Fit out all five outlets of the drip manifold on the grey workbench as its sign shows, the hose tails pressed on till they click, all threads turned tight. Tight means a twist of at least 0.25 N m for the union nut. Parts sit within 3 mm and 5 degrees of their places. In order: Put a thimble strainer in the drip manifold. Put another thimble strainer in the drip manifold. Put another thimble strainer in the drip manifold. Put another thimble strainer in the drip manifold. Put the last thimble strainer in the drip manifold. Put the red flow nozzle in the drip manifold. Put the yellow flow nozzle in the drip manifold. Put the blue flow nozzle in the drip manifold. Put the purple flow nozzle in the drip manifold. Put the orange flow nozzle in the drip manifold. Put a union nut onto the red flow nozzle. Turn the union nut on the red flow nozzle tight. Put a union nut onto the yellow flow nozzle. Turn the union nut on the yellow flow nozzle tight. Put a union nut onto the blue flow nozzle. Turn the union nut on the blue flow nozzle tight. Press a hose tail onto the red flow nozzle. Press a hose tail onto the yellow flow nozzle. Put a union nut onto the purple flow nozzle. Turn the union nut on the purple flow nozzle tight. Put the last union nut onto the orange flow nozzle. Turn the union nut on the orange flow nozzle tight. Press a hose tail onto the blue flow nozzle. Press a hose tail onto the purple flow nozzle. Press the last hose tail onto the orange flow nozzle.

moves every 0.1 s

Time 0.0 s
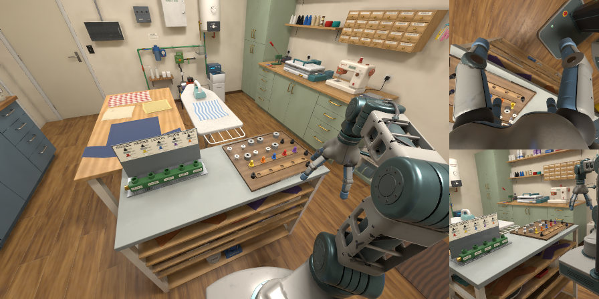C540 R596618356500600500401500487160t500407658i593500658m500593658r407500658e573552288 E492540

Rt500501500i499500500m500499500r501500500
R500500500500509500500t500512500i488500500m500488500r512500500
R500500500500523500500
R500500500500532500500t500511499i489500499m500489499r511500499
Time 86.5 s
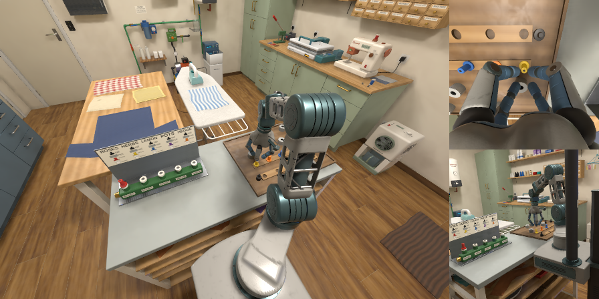C546 R542652390500600500407500536030t500475657i524500658m500525657r476500658e546552327 E477546

R500522500
R500530500
R500530500i498500500r502500500
R500522500t500504498i494500497m500495498r506500497
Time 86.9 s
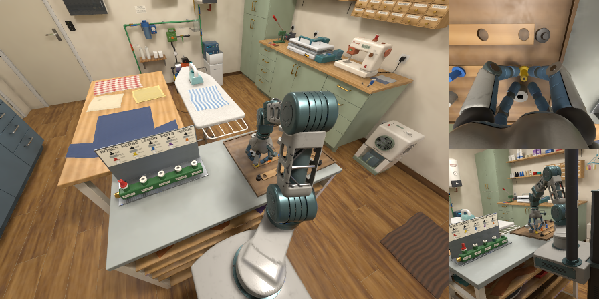C546 R542663390500600500407500536030t500475657i524500658m500525657r476500658e546554333 E477546

R500513500t500501500i499500500m500499500r501500500
R500505500t500504499i494500498m500495498r506500498
Rt500506498i491500496m500491496r509500496
Rt500499501i501500501m500502501r499500501
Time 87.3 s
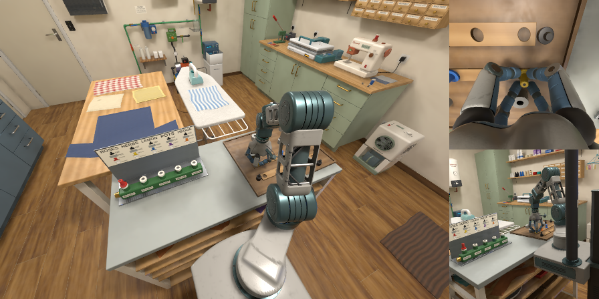C546 R542667390500600500407500536021t500480656i518500656m500520655r482500656e546555335 E477546

Rt500502501i499500502m500500502r501500502
Ri505500503m500501503r495500503
Rt500504500i503500501r497500501
Rt500504500m500496500
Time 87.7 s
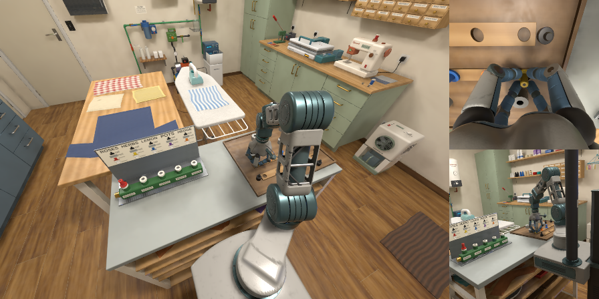C546 R542667390500600500407500536019t500482657i520500658m500519657r480500658e546555335 E477546

Rt500504500m500495500
Rt500504500m500495500
Rt500501500i499500500m500499500r501500500
Rt500503498i493500497m500494497r507500497
Rt500507496i488500495m500489494r512500495
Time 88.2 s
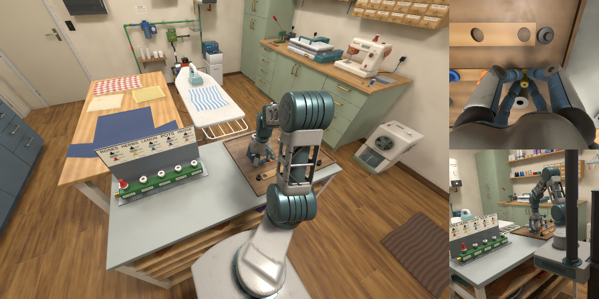C546 R542667390500600500407500536013t500485657i520500657m500517658r480500657e546555335 E477546

Rt500509495i485500493m500485492r515500493
Ri489500495m500486492r510500495
Ri491500495
hold
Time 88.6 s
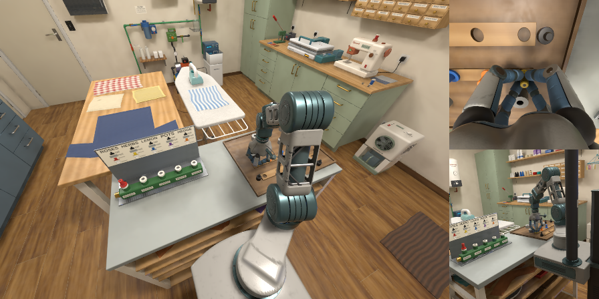C546 R542667390500600500407500536011t500486656i515500655m500515657r485500655e546555335 E477546

hold
R500490500
R499478500
R494466498
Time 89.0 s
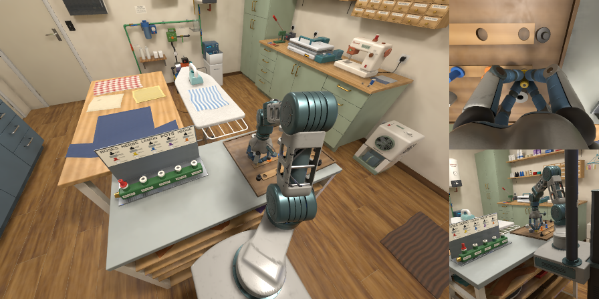C546 R542662390500600500407500536011t500486656i515500655m500515657r485500655e546554332 E477546

R486461496
R472464493
R460471490
R452479487
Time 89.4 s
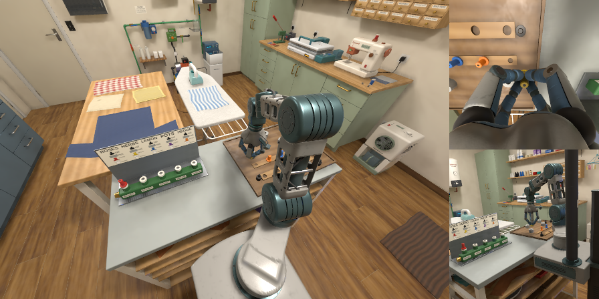C546 R529647387500600501407500536011t500486656i515500655m500515657r485500655e542551323 E477546

R449484487
R449486487e488498495
R448486486
R448486486
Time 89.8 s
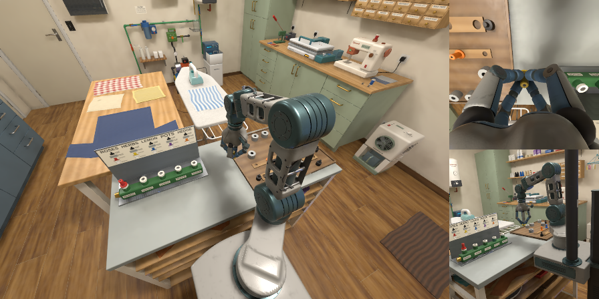C546 R507641381500600501407500536011t500486656i515500655m500515657r485500655e537550320 E477546

R448488486
R448490486
R448492487
R447494486
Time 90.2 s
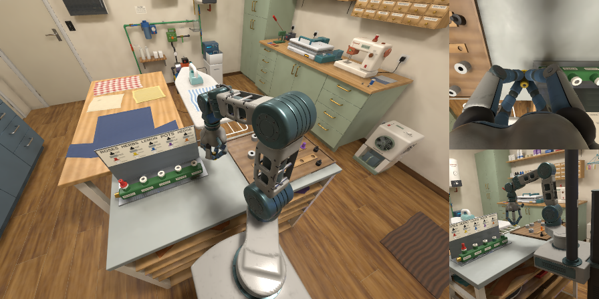C546 R485637376500600500407500536011t500486656i515500655m500515657r485500655e529550321 E477546

R446497486
R447498486
R447499486
R447500486
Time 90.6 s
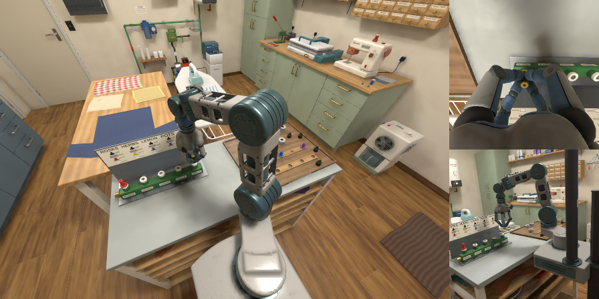C546 R466636371500600500407500536011t500486656i515500655m500515657r485500655e517551323 E477546

R447500486
R447500486
R447500486
R447500486
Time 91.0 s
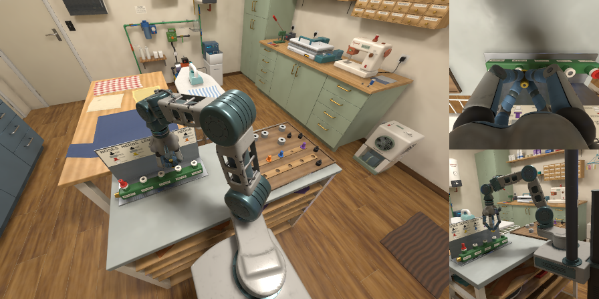C546 R440636364500600500407500536011t500486656i515500655m500515657r485500655e501553326 E477546

R447500486
R447500486
R449500487
R455500488
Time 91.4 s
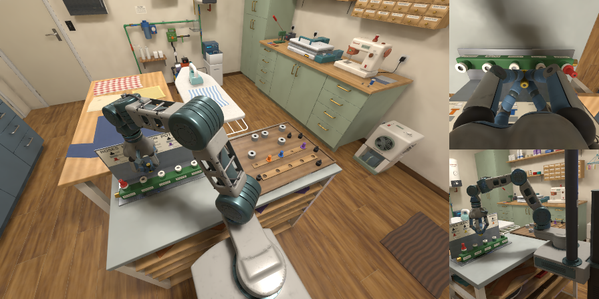C546 R419636358500600500407500536011t500486656i515500655m500515657r485500655e484557327 E477546

R464500491
R476499494
R486500496
R493500498
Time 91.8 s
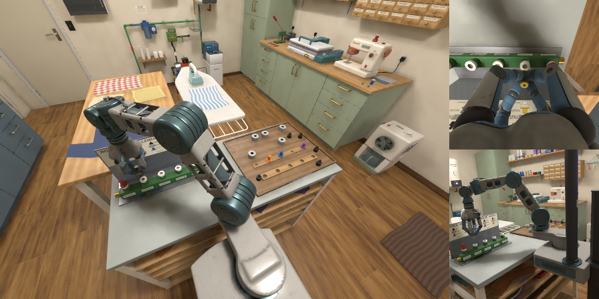C546 R410636356500600500407500536011t500486656i515500655m500515657r485500655e475560326 E477546

hold
hold
hold
hold
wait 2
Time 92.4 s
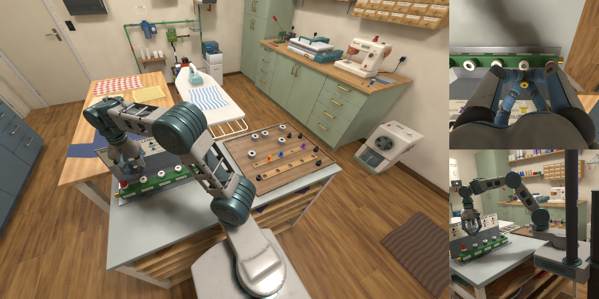C546 R409636356500600500407500536011t500486656i515500655m500515657r485500655e474560326 E477546

R501507501
R501516501
R501524501
R500526500
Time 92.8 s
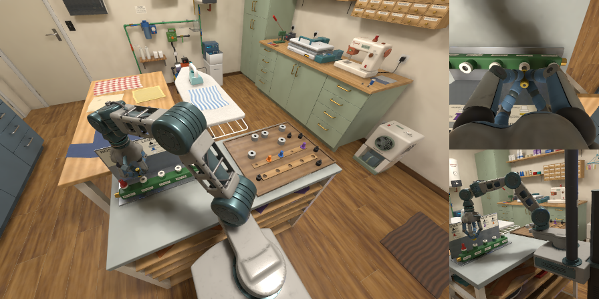C546 R409642356500600500407500536011t500486656i515500655m500515657r485500655e474561327 E477546

R500521500
R500514500e499505504
R500508500
R500505500
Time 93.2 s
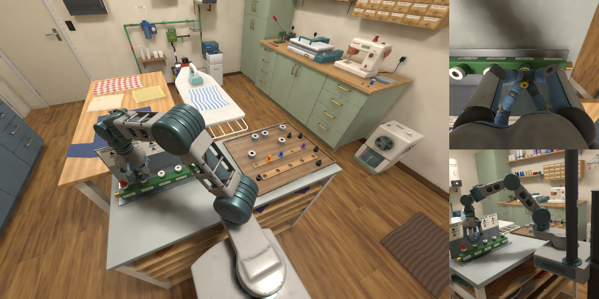C546 R409649356500600500407500536011t500486656i515500655m500515657r485500655e473563328 E477546

R500502500
hold
hold
hold
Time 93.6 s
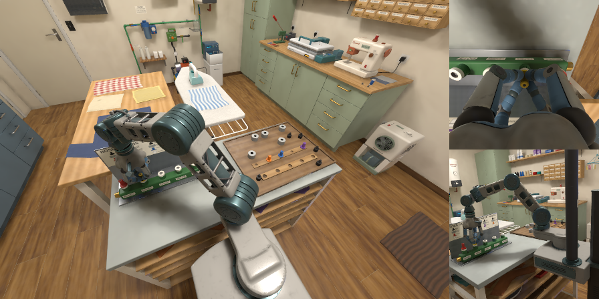C546 R409649356500600500407500536011t500486656i515500655m500515657r485500655e473563328 E477546

Rt500506497i494499497m500489494r506499497
Rt500502499i498500499m500496498r502500499
Rt500499500i501500500m500501500r499500500
R500498500t500497500i503500500m500503500r497500500
R500490500t500495500i505500500m500505500r495500500
R502481501t500500499i500500499m500500499r500500499
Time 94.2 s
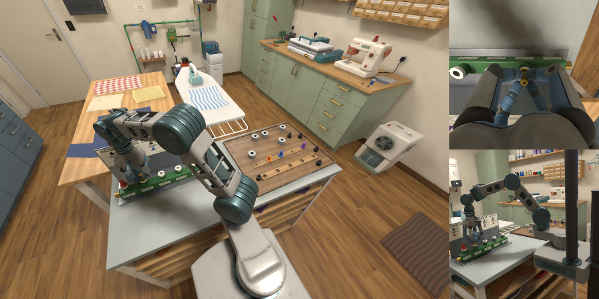C546 R409647356500600500407500536017t500483657i518500655m500518657r482500655e473562328 E477546

R513476504t500495500i505500501m500505500r495500501
R527476508t500495501i503500502
R541485512t500494501i504500502m500505501r495500502
R549495514
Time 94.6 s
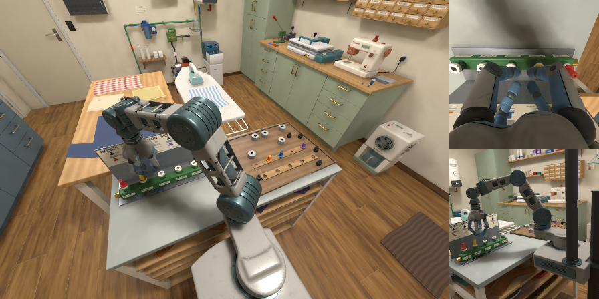C546 R422639360499600500407499536027t500477657i522500657m500523657r478500656e483558328 E477546

R552501515i502500500r498500501
R552501516i502500500r498500501
R552501516
R552501516
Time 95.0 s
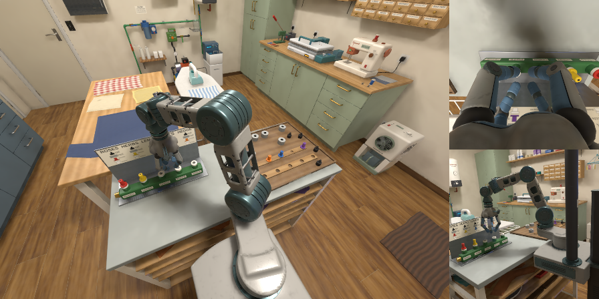C546 R441639366499600500407499536029t500476657i524500657m500524657r476500657e499554327 E477546

R553502516
R552502516
R552502516
R552501516
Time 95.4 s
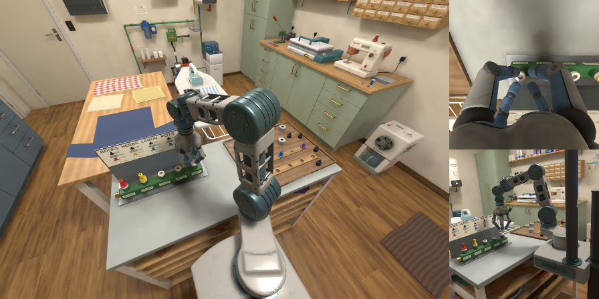C546 R466640373499600500407499536029t500476657i524500657m500524657r476500657e514552326 E477546

R552502516
R552503516
R552504515
R552504515
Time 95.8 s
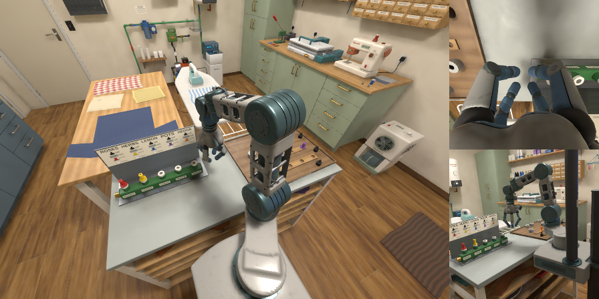C546 R485641379499600500407499536029t500476657i524500657m500524657r476500657e525551324 E477546

R552505516
R552506516e523501502
R552506516
R552506516
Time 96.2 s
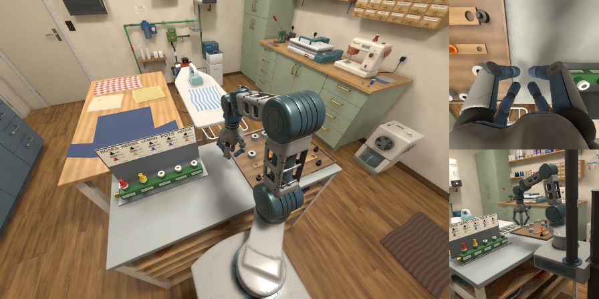C546 R507644385499600500407499536029t500476657i525500657m500524657r476500657e534551324 E477546

R552506516
R551506516
R552506516
R552507515
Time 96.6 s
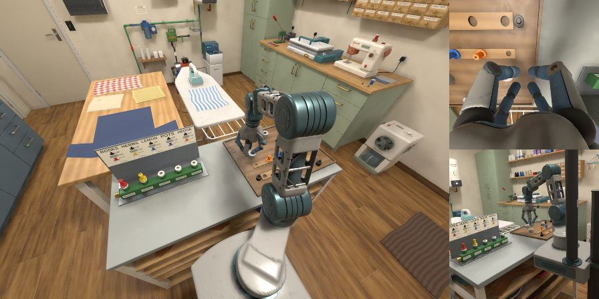C546 R528646392499600500407499536029t500476657i525500657m500524657r476500657e541552327 E477546

R552507515
R552506515
R552506516
R551507516
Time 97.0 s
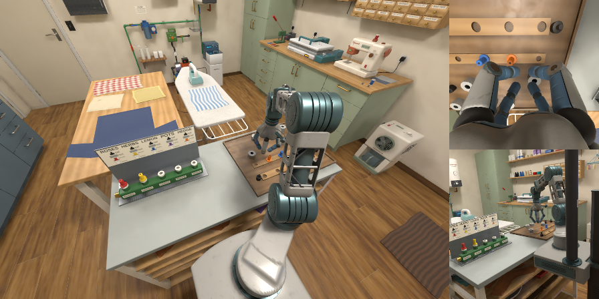C546 R553649399499600500407499536029t500476657i525500657m500524657r476500657e549554333 E477546

R551507516
R550506515
R544505513
R536504511
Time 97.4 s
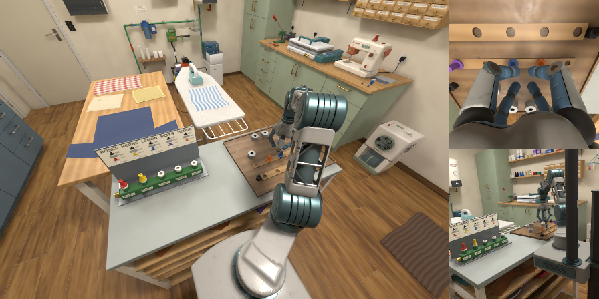C546 R572652405499600500407499536029t500476657i525500657m500524657r476500657e557559339 E477546

R524503508
R514502504
R506501502
hold
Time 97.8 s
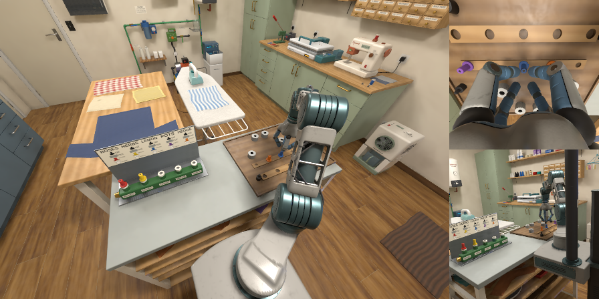C546 R578653406499600500407499536029t500476657i525500657m500524657r476500657e561561342 E477546

hold
R500500500
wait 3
R500511500
R500522500
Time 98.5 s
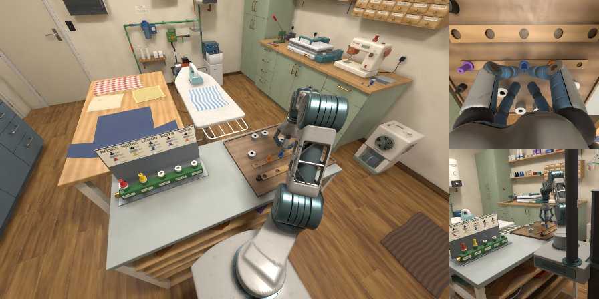C546 R578654407500600500407500536029t500476657i525500657m500524657r476500657e561561342 E477546

R500529500
R500529500m500499500
R499522500t500503499i496500499m500495498r505500498
R499513500t500502500i498500500m500499500r502500500
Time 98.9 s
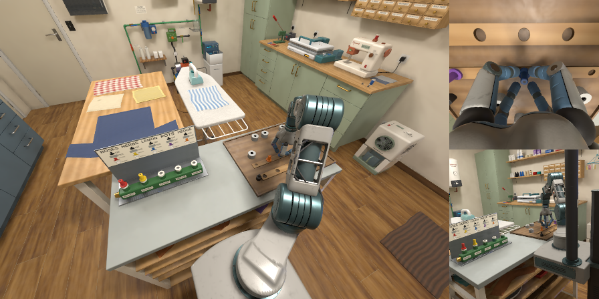C546 R578665407500600500407500536028t500476657i524500657m500523657r476500657e562564346 E477546

R500505500t500503499i496500498m500495498r505500498
Rt500499501i502500501m500501501r499500501
Rt500503499i496500498m500495498r504500498
Rt500503501i498500501m500498501r502500501
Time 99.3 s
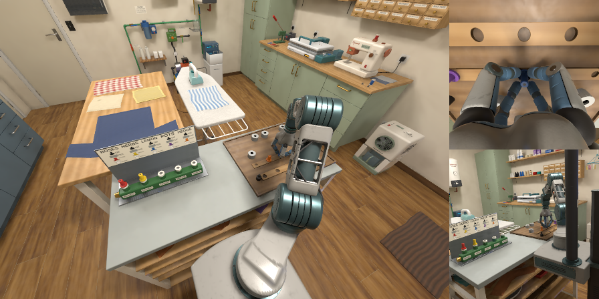C546 R578667407500600500407500536022t500479657i521500656m500519656r480500656e562565347 E477546

Rt500504500m500497501r503500501
Rt500503501i499500502
Rt500505500i497500501m500496501r503500501
Ri496500500m500495500r505500500
Rt500505500i495500500m500495500r505500500
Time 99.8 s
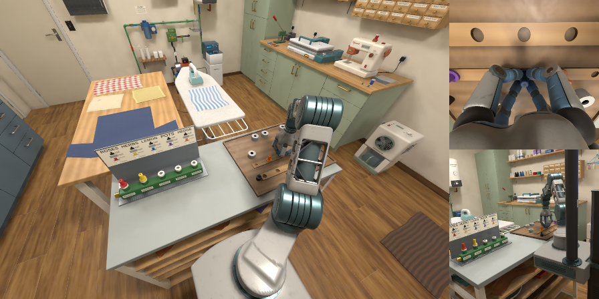C546 R578667407500600500407500536014t500484658i519500658m500517658r482500658e562565347 E477546

Rt500500499i495500500m500500499r505500500
Rt500503499i497500499m500495498r503500499
Rt500506496i492500495m500489494r509500495
Rt500510495i487500492m500484492r514500492
Rt500511494i485500491m500483491r515500491
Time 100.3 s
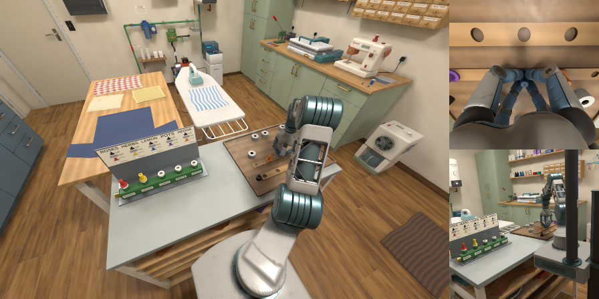C546 R578667407500600500407500536011t500485657i516500657m500515658r486500658e562565347 E477546

Rt500510495i486500492
hold
hold
R500490500
R499479500
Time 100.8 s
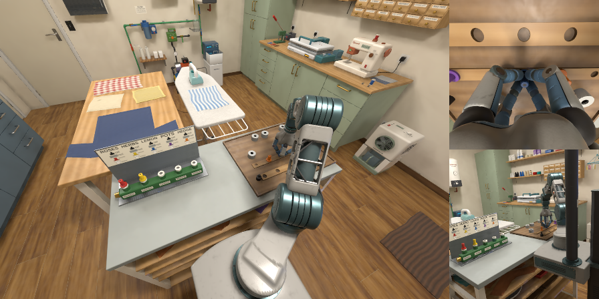C546 R578665407500600500407500536010t500486657i516500657m500515658r486500657e562564346 E477546

R494467498
R486462496
R471467492e487486480
R459476488
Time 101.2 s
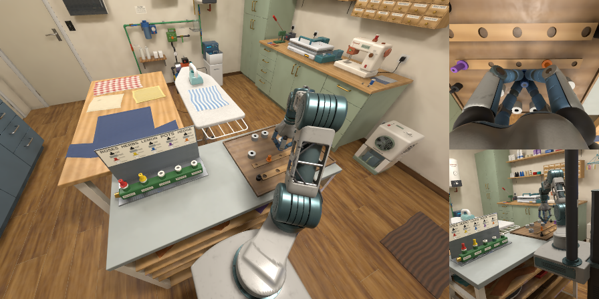C546 R574653406500600501407500536010t500486657i516500657m500515658r486500657e558559339 E477546

R452484486
R449489486
R448492485
R449492485
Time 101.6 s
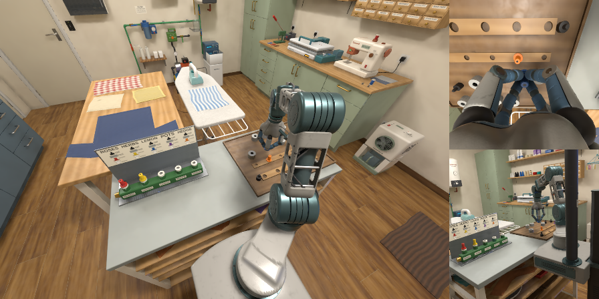C546 R552646399500600501407500536010t500486657i516500657m500515658r486500657e549554332 E477546

R449492485
R449492486
R449492485
R449492485
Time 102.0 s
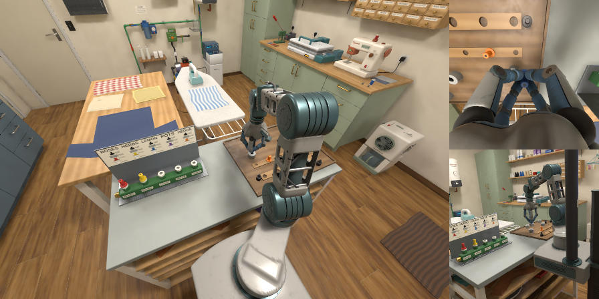C546 R530643393500600501407500536010t500486657i516500657m500515658r486500657e541552326 E477546

R449492485
R449491486
R449491486
R449492485
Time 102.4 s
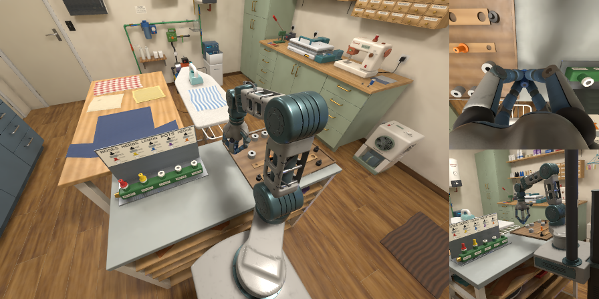C546 R509639387500600500407500536010t500486657i516500657m500515658r486500657e534551323 E477546

R449493485
R449494485
R449496486
R449497486
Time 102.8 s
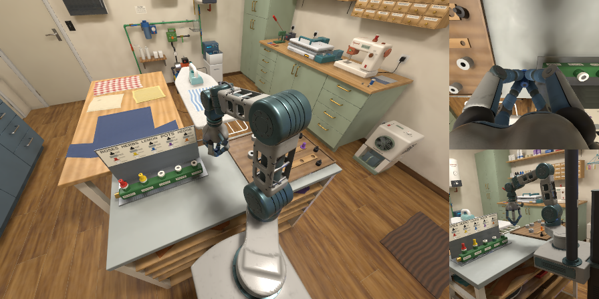C546 R487637381500600500407500536010t500486657i516500657m500515658r486500657e526551323 E477546

R448498485e478502507
R448498485
R449499485
R448500485
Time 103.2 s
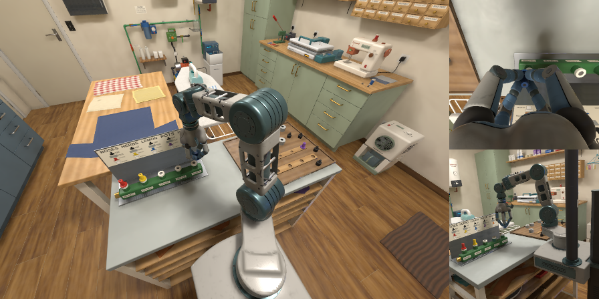C546 R468636375500600500407500536010t500486657i516500657m500515658r486500657e515552326 E477546

R448500485
R449500485
R449500485
R450500486
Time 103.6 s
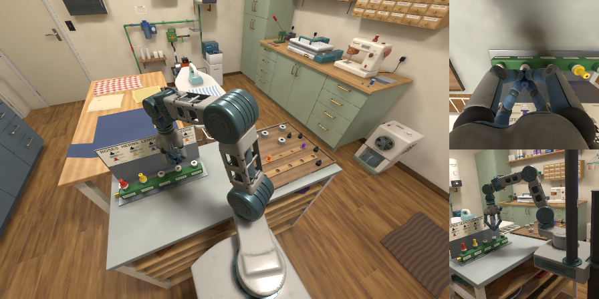C546 R447636369500600500407500536010t500486657i516500657m500515658r486500657e501554328 E477546

R457499488
R466500490
R477500493
R485500496
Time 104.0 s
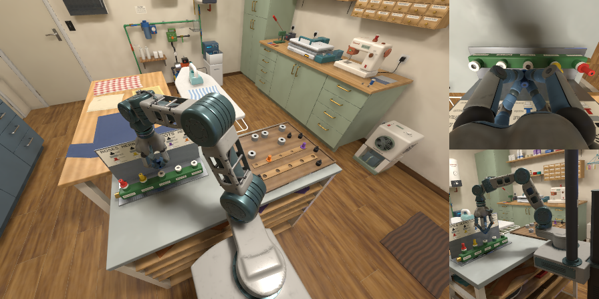C546 R429636364500600500407500536010t500486657i516500657m500515658r486500657e490556328 E477546

hold
R498500500
hold
hold
hold
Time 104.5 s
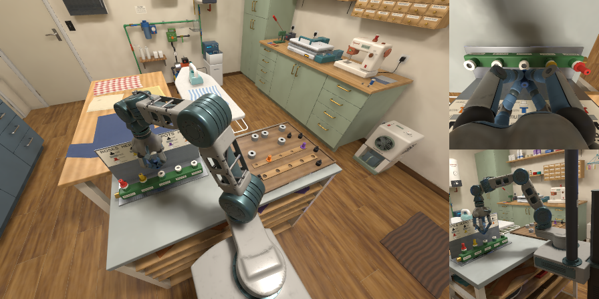C546 R427636364500600500407500536010t500486657i516500657m500515658r486500657e488556328 E477546

hold
hold
R500507500
R501515500
R501523500
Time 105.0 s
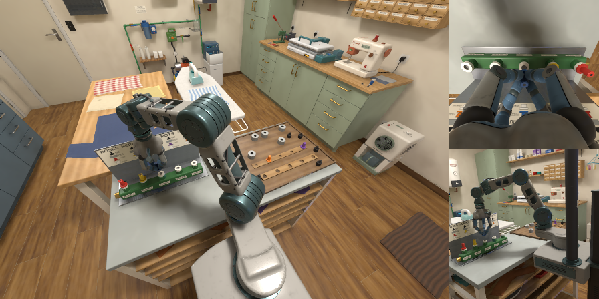C546 R427640364500600500407500536010t500486657i516500657m500515658r486500657e488557329 E477546

R501526500
R500522500
R500514500
R501508500
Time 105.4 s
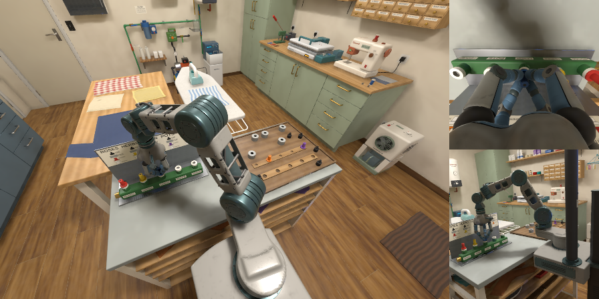C546 R427648364500600500407500536010t500486657i516500657m500515658r486500657e486558330 E477546

R501504500t500509496r515500491
R500502500
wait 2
Rt500507497i490500495m500488494r511500494
Rt500502499i496500498m500496498r504500498
Rt500499500i501500500m500501500r499500500
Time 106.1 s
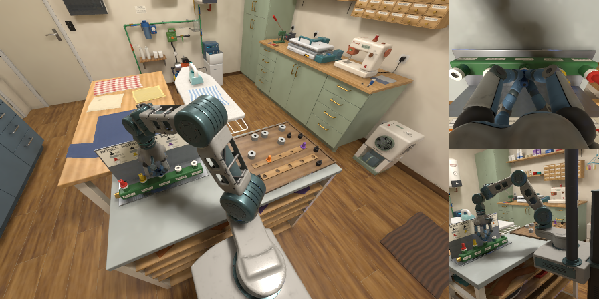C546 R427649364500600500407500536011t500485657i516500657m500515658r486500657e486558330 E477546

R500498500t500497500i503500500m500503500r497500500
R500489500t500495500i505500500m500505500r495500500
R503480501t500498500i502500500m500502500r498500500
R515476505t500494500i506500500m500507500r493500500
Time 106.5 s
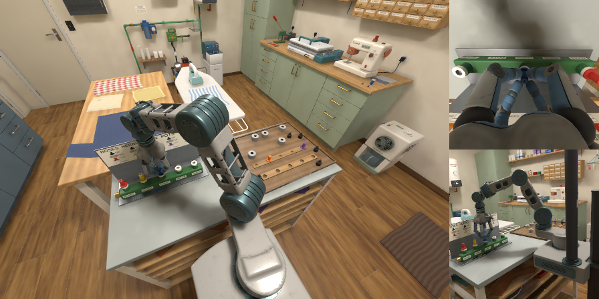C546 R427645364500600500407499536019t500481657i520500657m500519658r482500657e487557329 E477546

R530478510t500495500i504500500
R544487514
R551496516
R554502517t500499500
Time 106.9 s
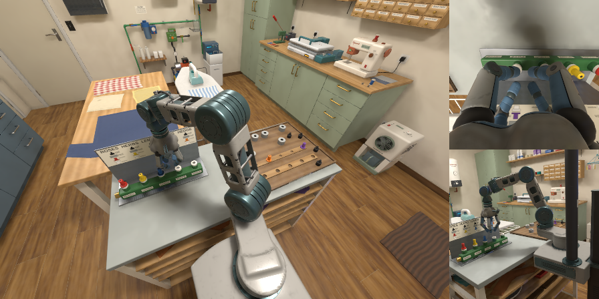C546 R444639369499600500407499536029t500476657i524500657m500524658r476500657e500554328 E477546

R555502518r499500500
R554502518
R554502517i501500500
R554503517e532499499
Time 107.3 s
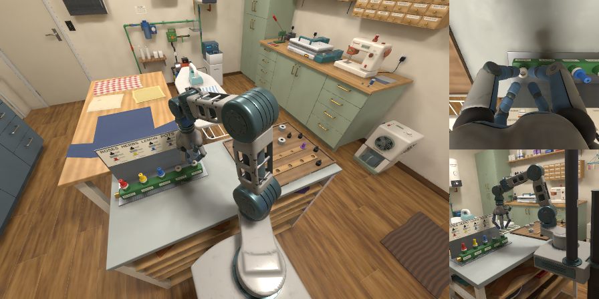C546 R466640376499600500407499536030t500476657i524500657m500525658r476500657e515552327 E477546

R554503517
R554503518
R554503517
R554504517
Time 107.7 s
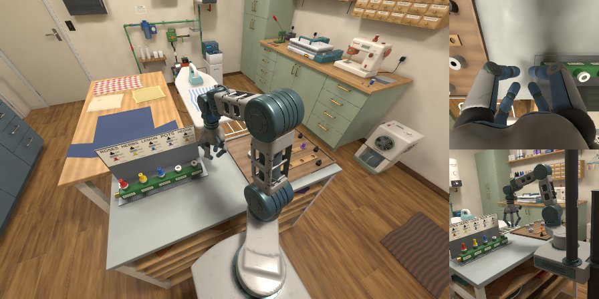C546 R489641383499600500407499536030t500476657i525500657m500525658r475500657e526551326 E477546

R555504517
R554505517
R553505517
R554505518
